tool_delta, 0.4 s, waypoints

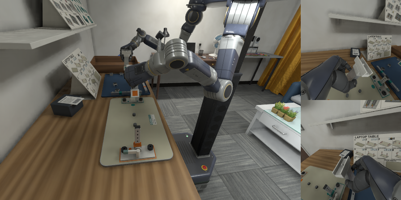R -149 243 934, 11 71 -70, -98 -1 -17, 13, tips 15 28 124, 16 66 125, 7 45 63, -10 42 56, -22 42 51. L -56 228 544, -11 73 68, 98 -2 17, 13, tips 16 -28 124, 16 -66 125, 7 -45 62, -10 -43 56, -22 -42 51. Base. Camera 1298, 3 51 86, 100 -5 0

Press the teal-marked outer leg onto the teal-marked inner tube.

R500500500500500500487t502520494i502482494m500500500r500500500l501499500 L500500500500500500487t502483495i501516495m500500500r500500500l500500500 B484596502
